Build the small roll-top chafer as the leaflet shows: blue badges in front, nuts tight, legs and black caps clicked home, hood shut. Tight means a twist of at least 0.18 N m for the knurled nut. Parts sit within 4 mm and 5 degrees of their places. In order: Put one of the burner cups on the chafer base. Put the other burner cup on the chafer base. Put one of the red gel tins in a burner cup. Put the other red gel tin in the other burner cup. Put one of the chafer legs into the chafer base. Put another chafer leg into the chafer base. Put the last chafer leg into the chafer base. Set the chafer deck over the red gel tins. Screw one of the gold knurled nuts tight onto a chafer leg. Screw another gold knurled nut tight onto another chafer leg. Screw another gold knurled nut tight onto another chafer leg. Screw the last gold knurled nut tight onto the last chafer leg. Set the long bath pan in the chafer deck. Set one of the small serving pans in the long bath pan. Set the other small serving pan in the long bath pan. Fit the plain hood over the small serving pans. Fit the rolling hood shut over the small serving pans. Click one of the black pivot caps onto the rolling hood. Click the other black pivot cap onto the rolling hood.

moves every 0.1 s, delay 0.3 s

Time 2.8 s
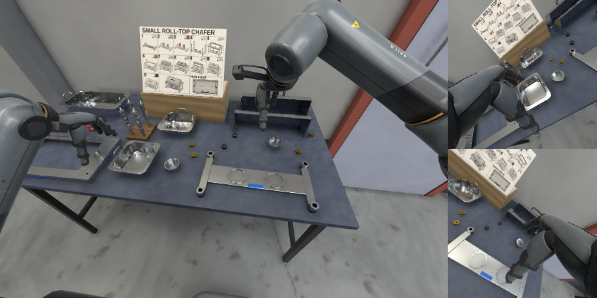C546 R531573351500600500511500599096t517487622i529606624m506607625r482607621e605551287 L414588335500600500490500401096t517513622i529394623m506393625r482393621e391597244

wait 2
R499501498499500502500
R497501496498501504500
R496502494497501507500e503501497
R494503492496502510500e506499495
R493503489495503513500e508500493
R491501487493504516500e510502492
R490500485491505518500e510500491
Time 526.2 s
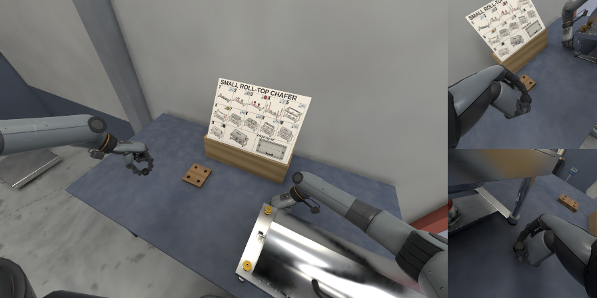C546 R563691325502597474401506513008t516529623i525564625m506544568r487540560e604597265 L433627345514597479430495429010t517473623i525438625m506455563r486458557e385536266

R516456506500515501500m500500497r500501498
R518454507500518501500e527474483
R518455507500518500500
R518455508500517500500m500501499r500501499
R517456507499517501500
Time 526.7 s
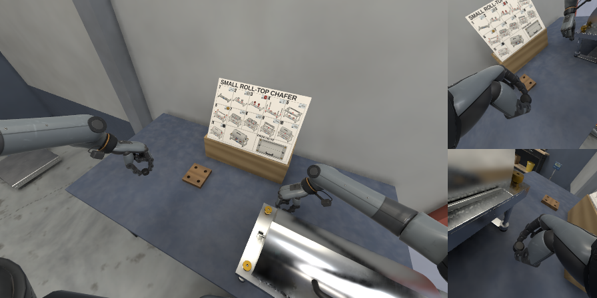C546 R569671328496597475407505536009t516529623i525564625m506544564r487542557e618587257 L433627345514597479430495429010t517473623i525438625m506455563r486458557e385536266

R518455507499518501500
R518455507500517501500
R518455507500517501500e513468485
R518455507499518500500e511468485
R517455507500518500500e508471486
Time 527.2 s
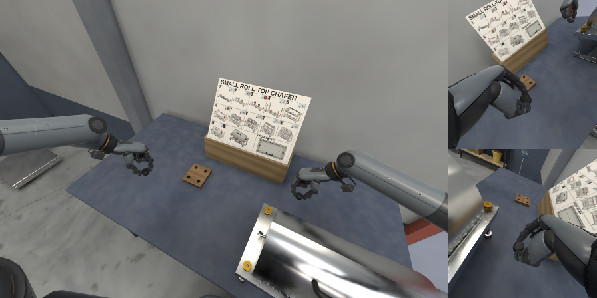C546 R578648332488597477422505562009t516529623i525564625m506545563r486542556e626575249 L433628345514597479430495429010t517473623i525438625m506455563r486458557e385536266

R517455507500517500500e506471487
R518455507500517500500
R517455507500517501500
R517455507500517501500
R518454507500517500500
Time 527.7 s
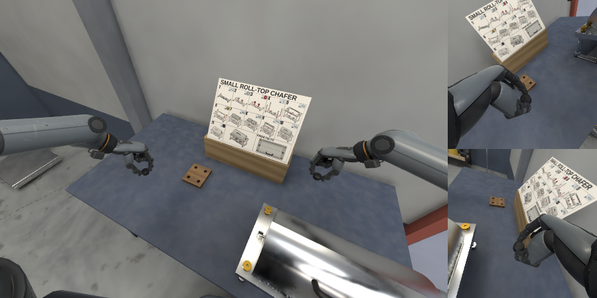C546 R589620337481597483450505587009t516529623i525564625m506545563r486542556e632555240 L433627345514597479430495429010t517473623i525438625m506455563r486458557e385536266

R517454507499518500500
R516456506499517500500 Li499509497
R515460506500515500500
R513468505500512500500
R508482503500507500500
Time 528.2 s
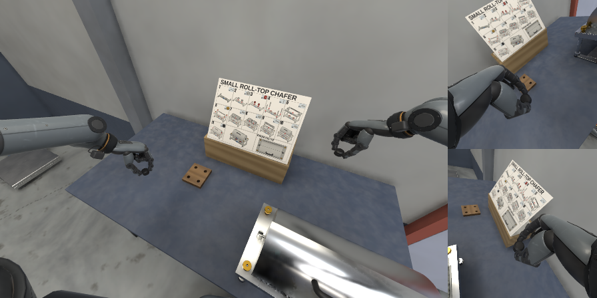C546 R597597341476597489479505598009t516529623i525564625m506545563r486542556e632544235 L433627345514597479430495429010t517473623i525438625m506455563r486458557e385536266

hold
hold
hold
B500500499
B500500492
B500500478
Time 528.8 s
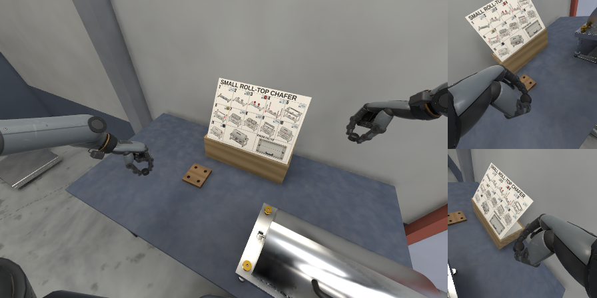C546 R601586343475597493494505600009t516529623i525564625m506545563r486542556e632539233 L433627345514597479430495429010t517473623i525438625m506455563r486458557e385536266

R501500499 L501500500 B500500461
R503500499 L503499500 B500500447
R504500499500501501500 L504499500 B500500438
B500500432
B500500430
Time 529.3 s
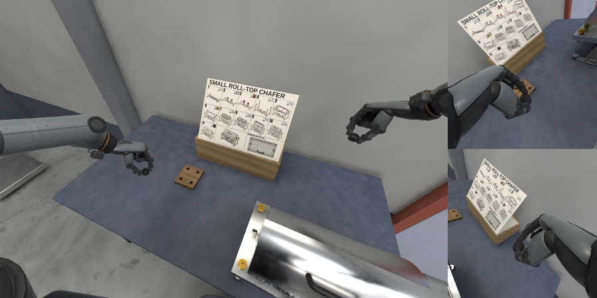C546 R602586342475597493493505600009t516529623i525564625m506545563r486542556e632539235 L433627345515597479430495429010t517473623i525438625m506455563r486458557e385536263

L499500500 B500500431
R499500499 B500500436
B500500443
B500500455
B500500469
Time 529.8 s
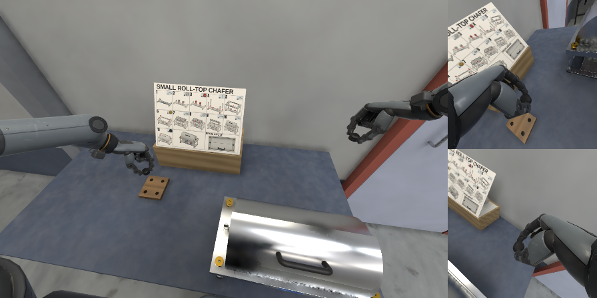C546 R602586342474596493494505600009t516529623i525564625m506545563r486542556e631538236 L434627345514597479430495429010t517473623i525438625m506455563r486458557e384536263

R498499500 L498500499 B501500485
R496499501 L497500499 B497500498
R496499502500499499500 B486500506
R498499499 B472500511
R500497494 B460499515
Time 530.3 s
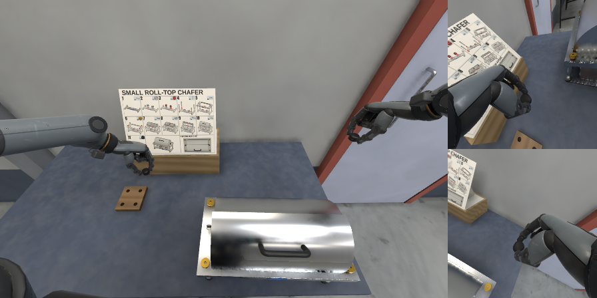C546 R601586342474596493494505600009t516529623i525564625m506545563r486542556e631538232 L433627344514597479430494429010t517473623i525438625m506455563r486458557e385536266

B450499519
B443499519
B440499519
B441499519
B445499518
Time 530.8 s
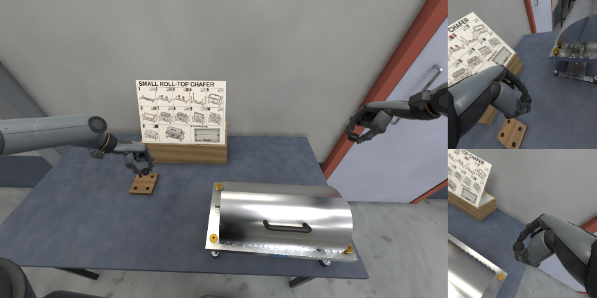C546 R601586343475597493493505600009t516529623i525564625m506545563r486542556e632539233 L433627345514597479430495429010t517473623i525438625m506455563r486458557e385536266

B452499515
B463499512
B475500507
B488500502
hold
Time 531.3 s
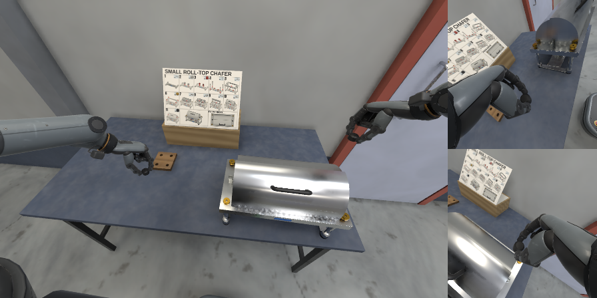C545 R601586343475597494494505600009t516529623i525564625m506545563r486542556e632539234 L433627345514597479430495429010t517473623i525438625m506455563r486458557e385536268

hold
hold
hold
hold
hold
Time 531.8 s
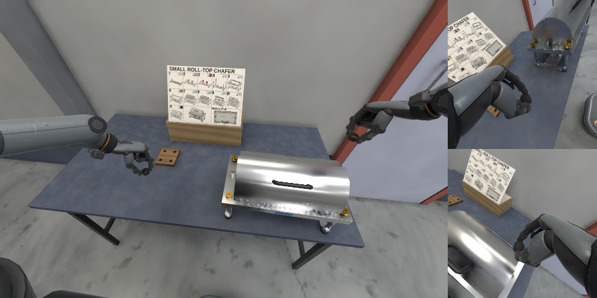C546 R601587342475597493494506600009t516529623i525564625m506545563r486542556e632539232 L433628344514597478430494429010t517473623i525438625m506455563r486458557e385535265

hold
hold
hold
R506510497500504500500 L513499504500496500500
R512522494500508500500 L527498508500491500500
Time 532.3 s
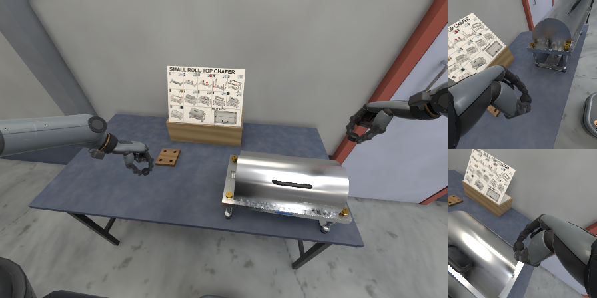C546 R601586343475597493494505600009t516529623i525564625m506545563r486542556e632539233 L433627345514597479430495429010t517473623i525438625m506455563r486458557e385536266

R518531492500511500500 L537498512500488500500
R521537492500513500500 L544498516501486500500
R522539492500514500500 L546499516501485500500
R520540492500514500500 L547499514501484499500
R518541493500513500500 L548498511501484499500
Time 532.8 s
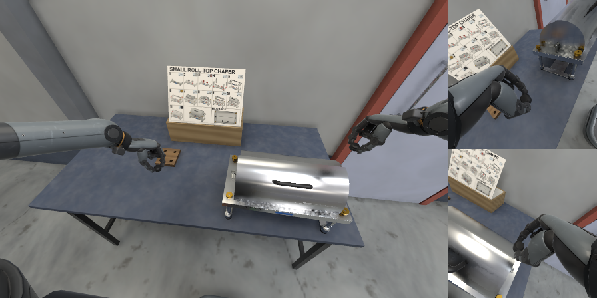C546 R609599340474597497510506599009t516529623i525564625m506545563r486542556e632537229 L448627350517597481443494418010t517473623i525438625m506455563r486458557e387536272

R515541494501511500500 L549498507501484499500
R511543495501508500500 L549498505501484500500e514516524
R508543496500505500500t504509498i499489497 L550499503501484500500e517516526
R505536498500503500500 L550499500501484500500
R502528500 L549499497501483499500
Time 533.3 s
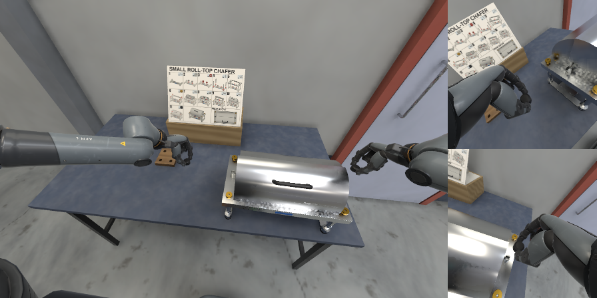C546 R618622337474597503531505595009t516529623i525564625m506545563r486542556e633542228 L474626356522597487471494405010t517473623i525438625m506455563r486458557e394542284

R500516500 L548500496501483499500
R500505500 L543502496501485500500e532516527
Rt501510498i499490497 L529512497500490500500e527514520
L514519499500495500500
L505515499
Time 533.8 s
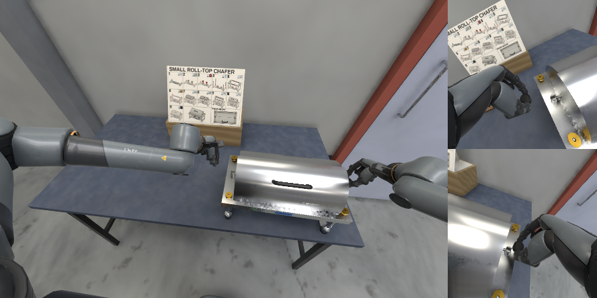C546 R619635336474597504533505594009t518529623i525564625m506545563r486542556e633551229 L501626355525597495501495400010t517473623i525438625m506455563r486458557e408553299

R499500499 L500507499
hold
hold
hold
hold
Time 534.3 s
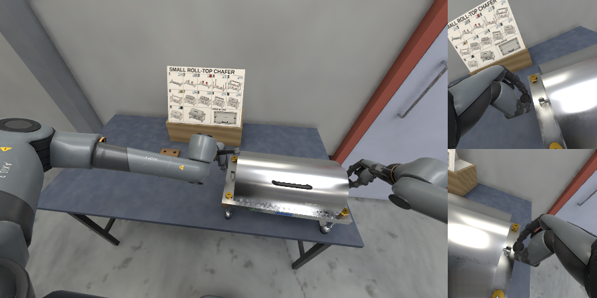C546 R619635336474597504533505594009t517529624i525564625m506545563r486542556e634551229 L505633355525597496506495400010t517473623i525438625m506455563r486458557e412558302

R492505501
R486510502 Lt501489497
R488511502
R494510501 L500500500
R498509500
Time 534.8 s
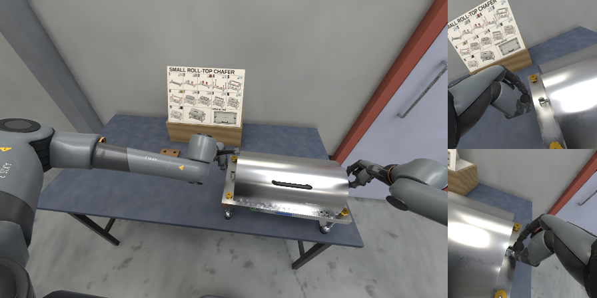C546 R616638336474597504533505594009t517529624i525564625m506545563r486542556e633554229 L505633355525597496505495400010t516473623i525438625m506455563r486458557e412558302

R500507500
hold
R500502499
hold
hold
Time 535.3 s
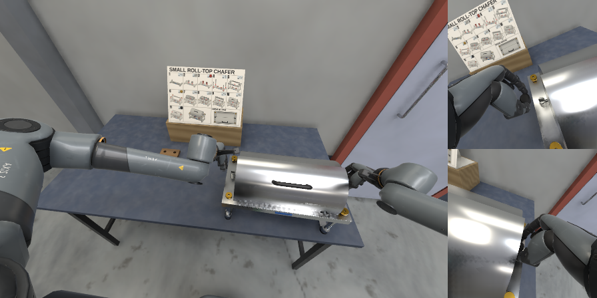C546 R614641337474597504533505594009t517528624i525564625m506545563r486542556e633558230 L505633355525597496505495400009t516472623i525438625m506455563r486458557e412558302

R501499500 Lt503491498
R501496501
R500498501
R500502501 L500500500
R500504500
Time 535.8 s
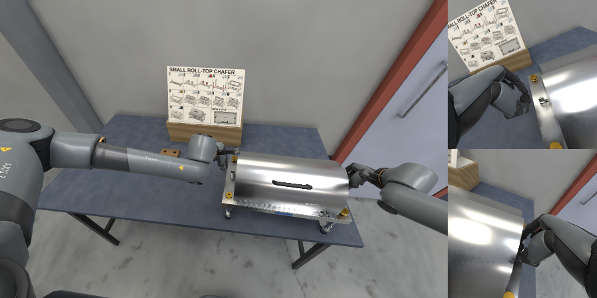C546 R615641337474597504533505594009t517528624i525564625m506545563r486542556e633557230 L505633355525597496505495400010t516473623i525438625m506455563r486458557e412558302

R500504500
hold
hold
hold
R500503499t502515496i499486495
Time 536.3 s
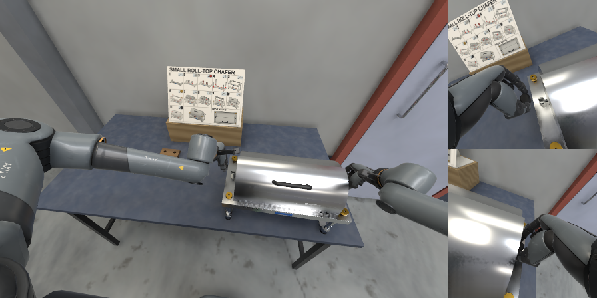C546 R615642337474597504533505594009t517528624i525564625m506545563r486542556e633558230 L505633355525597496505495400010t516473623i525438625m506455563r486458557e412558302

R500507499t502516495i499484494
R500508499t502517495i499483494
R500510498
R500510498
hold
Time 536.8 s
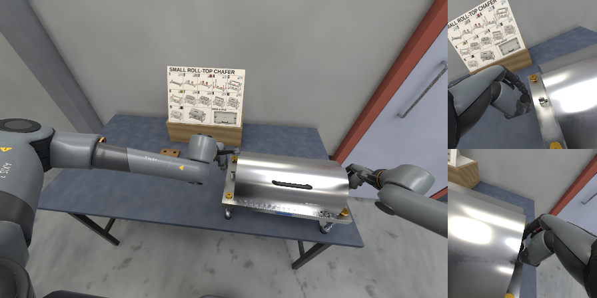C546 R615643338474597504533505594009t516529623i525563624m506545563r486542556e634560231 L505633355526597496505495400010t516473623i525438625m506455563r486458557e412558302

hold
L509504500
L516507499
L519508498
L518509498
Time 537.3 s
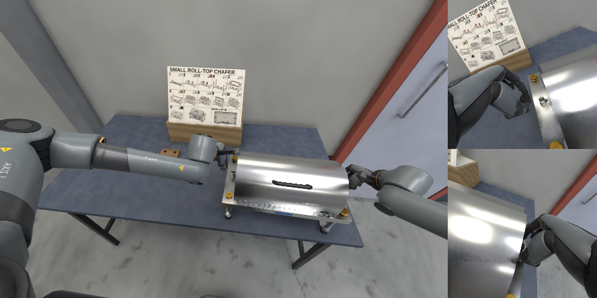C545 R615644338474597505533504594008t516530623i525564625m506545563r486542556e634560231 L506633355526597496505495400010t516473623i525438625m506455563r486458557e414559303

L512509499
L505509500e506503503
L501508501
L501506501
hold
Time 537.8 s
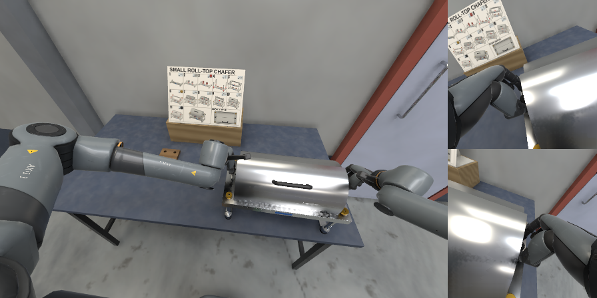C545 R615643338474597504533505594008t516530623i525564625m506545563r486542556e634560231 L513638354526597496506495400010t516473623i525438625m506455563r486458557e419562305

hold
hold
hold
L500504501t503488497i499511496
L500507501t503484496i498515495
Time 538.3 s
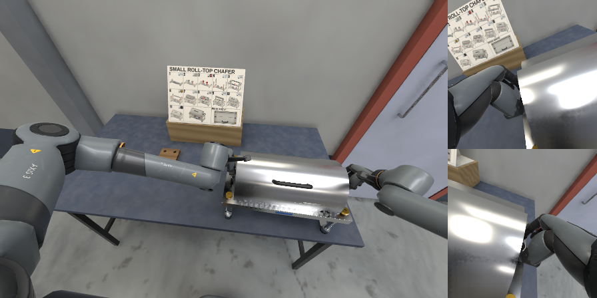C546 R615643337474597504533504594008t516530623i525564625m506545563r486542556e633560231 L513639354526597496506495400010t517473623i525438625m506455563r486458557e419563305

L500508500
L500510500
L500510501t503484495
L499509501
hold
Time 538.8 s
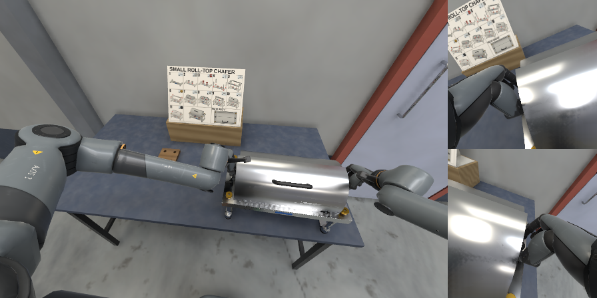C545 R615643338474597505533504594008t516530623i525564625m506545563r486542556e633560231 L513640354526596497505495400009t517473623i525438625m506455563r486458557e420564306

hold
R500500499 L499502500
R500494499t503511497i499486495 L499496500t502488497i499511496
R500494499t501503499i500495498 L499496501t501496499i500504499
Rt500499500i500499500 Lt501500500i500501500
Ri500501500 Lt501500500i500499500
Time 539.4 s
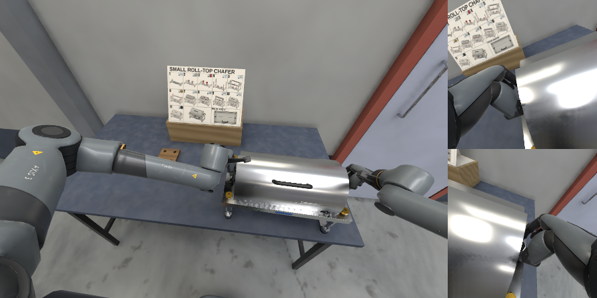C546 R614643337474597504533505594008t516531623i525565625m506545563r486542556e633559230 L513640353526597496506494400010t517473623i525439625m506455563r486458557e419564305

R500497499t500499500i500501500 Lt500500499i500498500
Rt500498500
R500500500i500500499 L500499500t500501500i500499500
R502495500t500496500i500502499 L498494500t500503500i500497499
R504488499t500498500i500502500 L495489500i500498500
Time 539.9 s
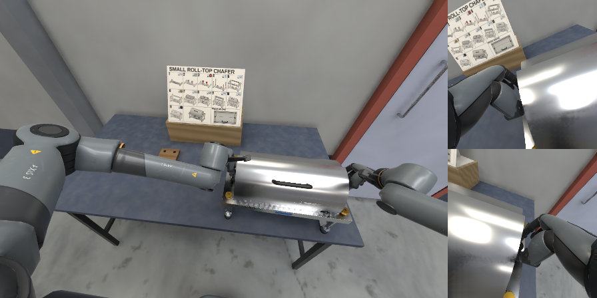C546 R615641337474597504533505594011t516529623i525568625m506545563r486542556e633558230 L513639354526597496506495400013t517475622i525436625m506455563r486458557e419563305

R506483498t500494500i500504500m500499505r500499504 L494485501t500504500i501493500m500501505r500501504
R507480497500499499500t501495500m500498507r500499505 L494481501t500503501m500502507r500502506e494485499
R510472496500497497500t501494500i500504500m500499507r500500506 L495472500t500504501i501493500m500502507r500502507e494480499
R512463495500496495500i500502500m500500506r500499506 L498462500t500502501i500496500m500500506r500501505e492478497
R514456493500495493500t500496500i500503500m500501504r500499505 L499453501t500503500i501495500m500499504r500500503e493475498
